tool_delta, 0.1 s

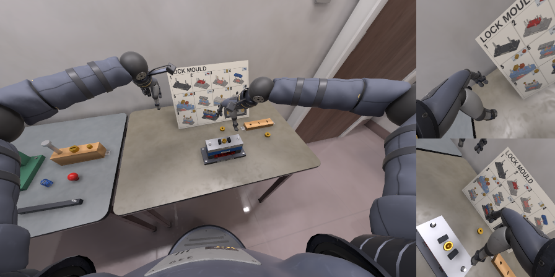R 84 422 447, 1 100 0, -60 0 80, 96, tips 15 -11 123, 22 104 125, 5 99 126, -10 40 66, -22 39 59. L -222 371 520, 0 100 1, 24 1 -97, 67, tips 15 -6 124, 24 -88 125, 7 -88 125, -10 -40 66, -22 -39 60. Camera 564, 0 77 63, 100 0 0

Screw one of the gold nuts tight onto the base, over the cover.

R500500500t500498500i502502499m501508499r500500500l501501500 L500500500t500500500i500500500m500500500r500500500l500500500
